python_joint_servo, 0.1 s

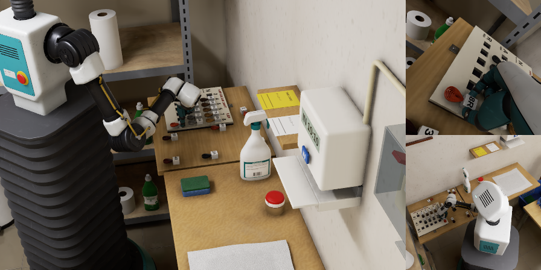R joints 0 20 102 47 -71 -37, 419 -245 852, -1 8 -100, 76 65 5, 8, tips 16 31 124, 16 63 125, 6 45 63, -10 43 56, -22 42 51. Torso joints 454. Base. Camera -1058 -1338 2092, 67 46 -58, 53 -85 -5
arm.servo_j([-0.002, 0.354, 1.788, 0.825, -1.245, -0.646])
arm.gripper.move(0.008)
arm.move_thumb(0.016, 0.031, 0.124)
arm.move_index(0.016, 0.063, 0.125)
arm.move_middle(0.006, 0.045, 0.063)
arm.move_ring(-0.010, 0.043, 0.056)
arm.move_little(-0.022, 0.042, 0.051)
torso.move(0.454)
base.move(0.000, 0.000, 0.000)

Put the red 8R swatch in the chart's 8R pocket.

arm.servo_j([-0.004, 0.354, 1.786, 0.825, -1.243, -0.647])
arm.gripper.move(0.010)
arm.move_thumb(0.016, 0.029, 0.124)
arm.move_index(0.016, 0.065, 0.125)
arm.move_little(-0.021, 0.041, 0.051)
